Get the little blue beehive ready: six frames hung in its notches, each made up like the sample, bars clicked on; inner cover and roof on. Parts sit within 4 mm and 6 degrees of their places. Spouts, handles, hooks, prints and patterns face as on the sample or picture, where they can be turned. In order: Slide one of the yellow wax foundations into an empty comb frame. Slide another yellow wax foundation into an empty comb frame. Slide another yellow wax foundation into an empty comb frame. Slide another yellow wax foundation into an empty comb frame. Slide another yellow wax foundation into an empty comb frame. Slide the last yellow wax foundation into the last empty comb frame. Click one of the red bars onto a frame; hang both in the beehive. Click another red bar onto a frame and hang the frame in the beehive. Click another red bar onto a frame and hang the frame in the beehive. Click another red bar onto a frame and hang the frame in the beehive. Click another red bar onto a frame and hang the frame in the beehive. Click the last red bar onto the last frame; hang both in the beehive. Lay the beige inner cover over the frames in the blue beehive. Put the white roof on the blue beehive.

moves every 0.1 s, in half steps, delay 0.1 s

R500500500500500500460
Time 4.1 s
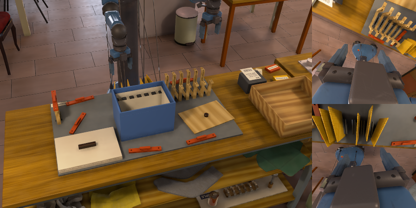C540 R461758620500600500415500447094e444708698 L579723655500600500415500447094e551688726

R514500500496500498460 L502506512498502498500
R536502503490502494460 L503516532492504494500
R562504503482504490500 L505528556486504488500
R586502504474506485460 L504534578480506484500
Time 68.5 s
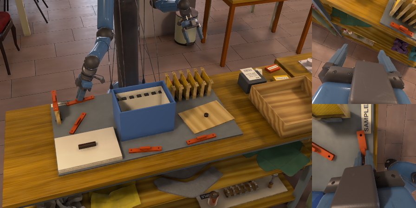C540 R404793603463591483457500590011e433745692 L570767717534577445415500447094e510745814

hold
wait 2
R500476502
R506454502500498500500
R532444509500490500500
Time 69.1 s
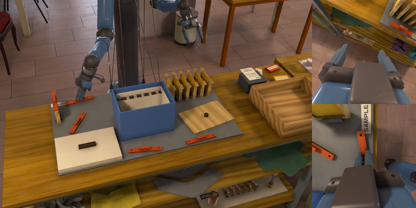C540 R404791603463591483457500590011e433745692 L570767717534577445415500447094e510745814

R560444515500480500500
R582460522502472502500
R593480528502466502500
R599488532502464500500
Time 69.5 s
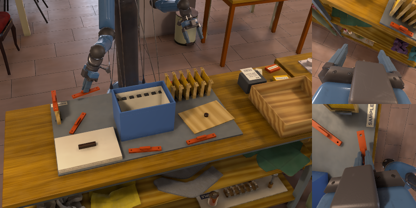C540 R415780606466591478445499583011e436746696 L570767717534577445415500447094e510745814

R599490532502464498500
R597490534502466496500
R597488538502466496500
R595488540504466496500
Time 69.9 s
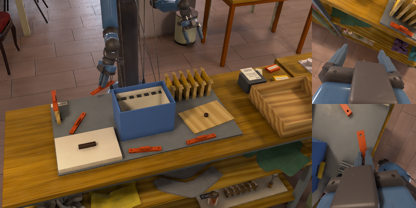C540 R437777613473592470424499565011e440749705 L570767717534577445415500447094e510745814

R597490542504464496500
R597490546502464496500
R595488546502466496500
R595486544504466496500
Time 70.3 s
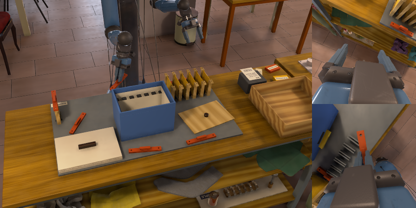C540 R459774623484593466410500543011e443750712 L570767717534577445415500447094e510745814

R595486538504466494500
R595486528502464494500
R598482514500464496500
R600478498500466498500
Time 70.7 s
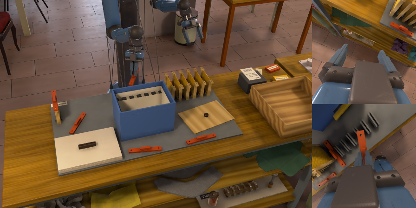C540 R480771631496594465401502517011e445751714 L570767717534577445415500447094e510745814

R598476482498466500500
R593474464496466500500
R585474448496468500500
R577472436494474500500
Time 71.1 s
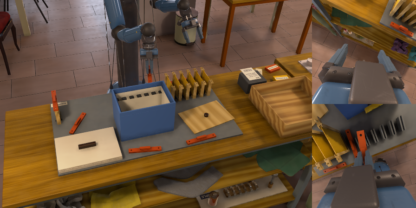C540 R501766628505593464400502491011e454747705 L570767717534577445415500447094e510745814

R568472432494478502500
R551478443494482502500
R533484459496488500500
R516492478498494500500
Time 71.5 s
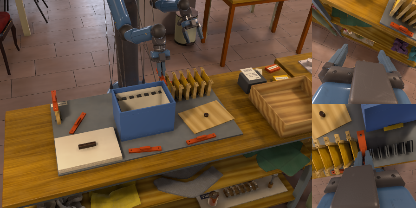C540 R516761614510592462404500473011e465740693 L570767717534577445415500447094e510745814

hold
hold
hold
hold
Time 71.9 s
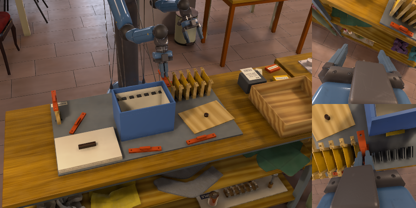C540 R519760611511592461404500471011e466739691 L570767717534577445415500447094e510745814

hold
hold
R518500508
R536502515498500498500
R538504515
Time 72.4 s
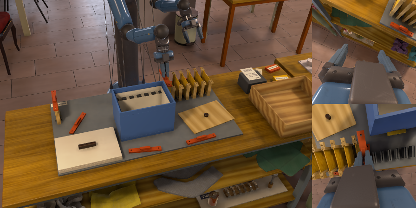C540 R521760612512592461404500471011e467738691 L570767717534577445415500447094e510745814

R532508511
R520512506
R506516504
R500514502
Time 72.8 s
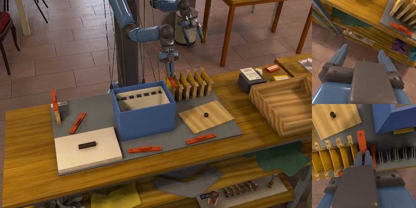C540 R527763614512591461404500471011e470738692 L570767717534577445415500447094e510745814

R500510500
R500510500
R500512500
R500514500
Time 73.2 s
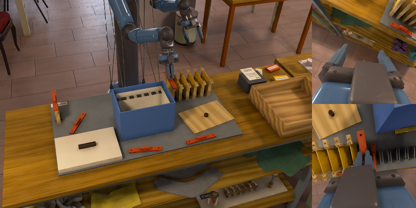C540 R527765614512591461404500471011e469739693 L570767717534577445415500447094e510745814

R498518500
R498526500
R498532500
R500532500
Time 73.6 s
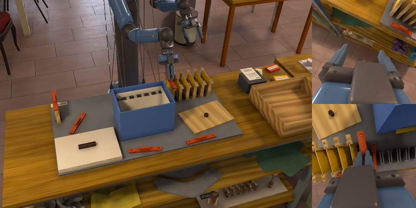C540 R527766614513591460404500471011e469739693 L570767718534576445415500447094e510745814

hold
hold
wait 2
R498510500
R498488500
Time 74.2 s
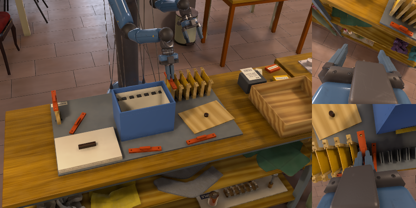C540 R527766615513590459404500471011e469739694 L570767718534576445415500447094e510745814

R498458500
R498428498
R496410492500500496500
R492404482500500494500
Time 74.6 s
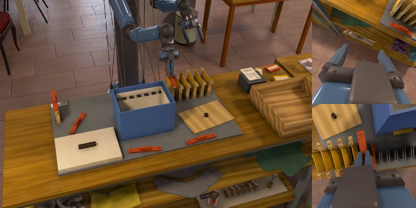C540 R527758614512591461404500471011e470737691 L571767717534577446415500447094e510746814

R489406468500500490500
R485412456502500486500
R483416448502500484500
R479416446500500482500
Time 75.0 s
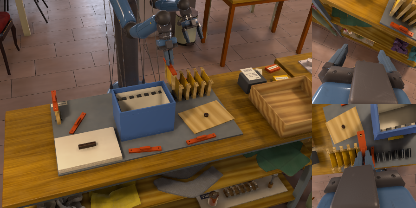C540 R525737608519590462405508471011e473730682 L570767717534577445415500447094e510745814

R473420443500500484500
R467424441500502488500
R457434439500502492500
R445448435500500496500
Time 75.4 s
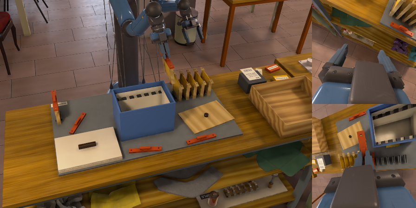C540 R519720595529588462406519471011e471721669 L570767717534577445415500447094e510745814

R433472434500500502500
R421494438500500510500
R415510442498500516500
R413516444498500518500
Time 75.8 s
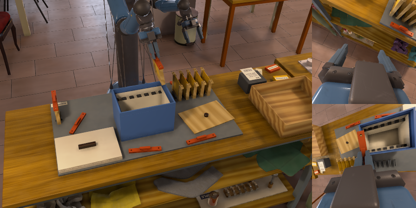C540 R504713581528589463406518471011e465713659 L570767717534577445415500447094e510745814

R415516442498500516500
R417512438496500514500
R419504434496500510500
R423502434498500508500
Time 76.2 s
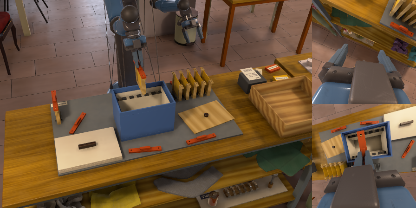C540 R486716567517591461405506471011e458709653 L570767717534577445415500447094e510745814

R431510436496500506500
R443520445496500504500
R467532467
R490538490
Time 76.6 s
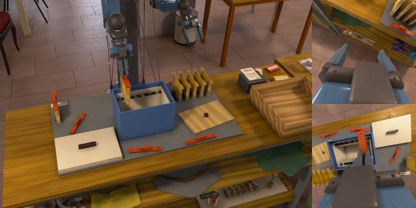C540 R470719553513591460404501470011e450701648 L570767717534577445415500447094e510745814

R500528500
hold
hold
hold
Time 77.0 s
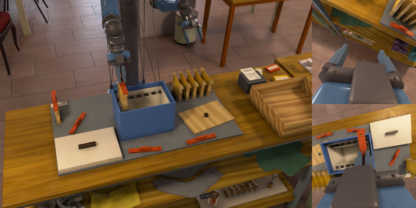C540 R469725552513590459404500471011e449703648 L570767717534577445415500447094e510745814

hold
hold
R502516500
R504534502
R504554502
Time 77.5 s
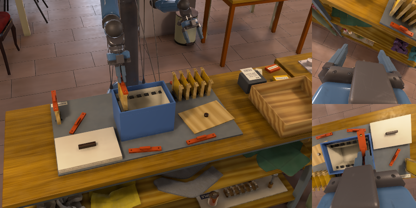C540 R469726552513590459404500471011e449704649 L570767717534577445415500447094e510745814

R500566500
R500574500
R500576502
R500574502
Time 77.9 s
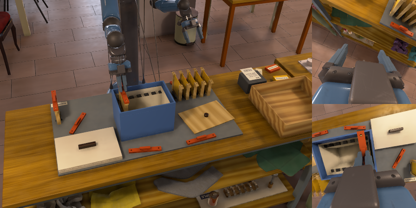C540 R469740552513590459404500471011e449709652 L570767717534577445415500447094e510745814

R500570502
R500552500
R500534500
R500524500
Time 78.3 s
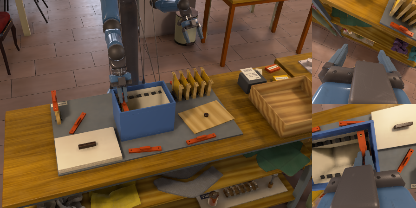C540 R469755552513590459404500470011e449713654 L570767717534577445415500447094e510745814

R500520502
R500510502
hold
hold
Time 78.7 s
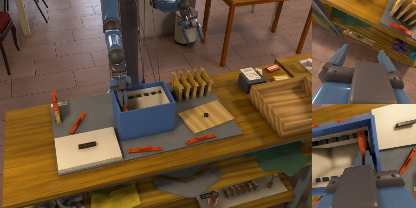C540 R469759552513590459404500471011e449714655 L570767717534577445415500447094e510745814

R500500500500498502510
R500500500500498500508
R500500500500500500500
hold
hold
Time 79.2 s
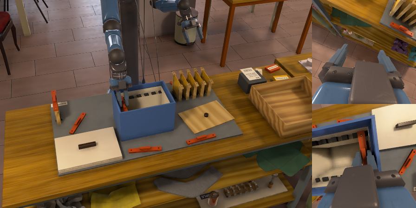C540 R469759552513590459405500470019e449714655 L570767717534577445415500447094e510745814

hold
hold
hold
R500478500
R500454500
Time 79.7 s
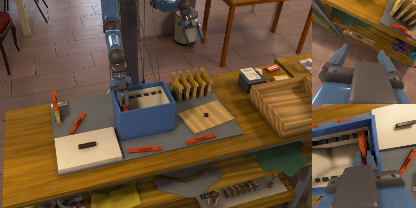C540 R469759552513590459405500470019e449713655 L570767717534577445415500447094e510745814

R500438500
R496432502500502500508
R478436502500506500500
R456452501498512500500
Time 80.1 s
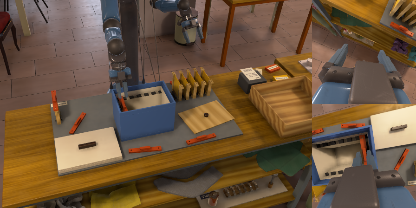C540 R468745552512590459404500471019e449712653 L570767717534577445415500447094e510745814

R428488498496522500500
R408524500494528500500
R400544502492530500500
R402546500488532500500
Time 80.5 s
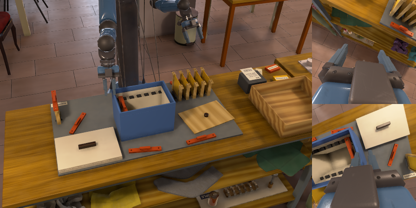C540 R452745552505589454401499488027e443715655 L570767717534577445415500447094e510745814

R404546504488530500500
R402542510488526502500
R400534514490524502500
R400530518492524500500
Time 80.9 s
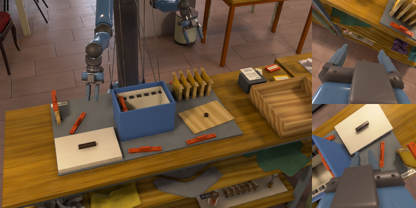C540 R430755554494584447401499510027e436723662 L570767717534577445415500447094e510745814

R410542518492522500500
R426564514494518502500
R450584509498512502500
R472592505500506500500
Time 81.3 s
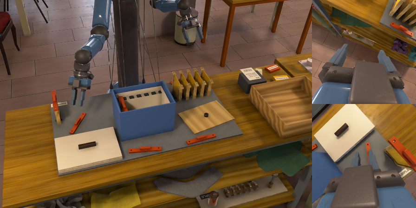C540 R411767557485582444403500525027e430729668 L570767717534577445415500447094e510745814

R488578504
R496554502
R500526502
hold
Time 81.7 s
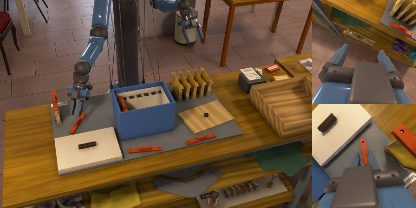C540 R408782557484582445404500527027e428730669 L570767717534577445415500447094e510745814

R502500500
hold
hold
hold
R500520500498500500500
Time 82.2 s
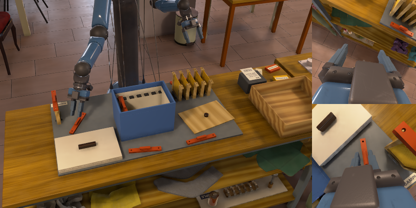C540 R409782557484582445404500527027e428730669 L570767717534577445415500447094e510745814

R502540500
R502544500
R502536498500500500473
R500524500
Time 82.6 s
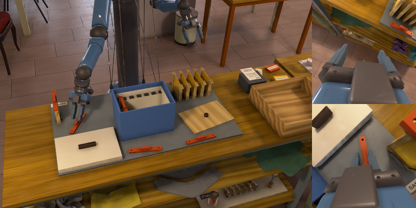C540 R409789557484581444404500527027e429730669 L570767717534577445415500447094e510745814

hold
hold
R500500502
hold
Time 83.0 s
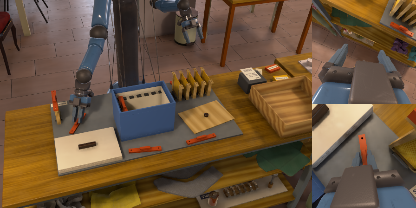C540 R409792557484581444404500527014e428729668 L570767717534577445415500447094e510745814

hold
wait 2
R500478500
R506456504
R523444523502496500500
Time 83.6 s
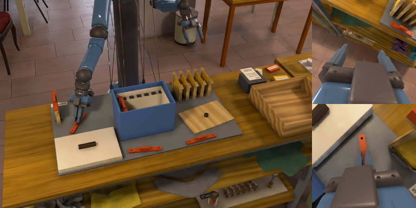C540 R409791557484581444404500527011e429729668 L570767717534577445415500447094e510745814

R543444543502492502500
R561460561504490502500
R570478570504488502500
R574488572504488500500
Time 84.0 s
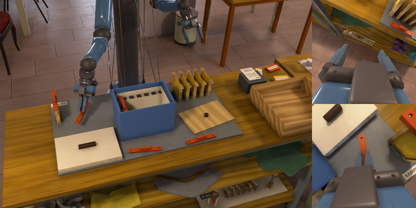C540 R418780566486582445402499522011e432737678 L570767717534577445415500447094e510745814

R576490572504488500500
R578490570504486500500
R578488568504486500500
R578486568504486500500
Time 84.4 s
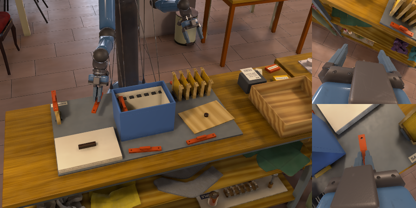C540 R434777582491584446401498513011e437745692 L570767717534577445415500447094e510745814

R581486566504486500500
R583486564502486500500
R585484562502486498500
R587482556500486498500
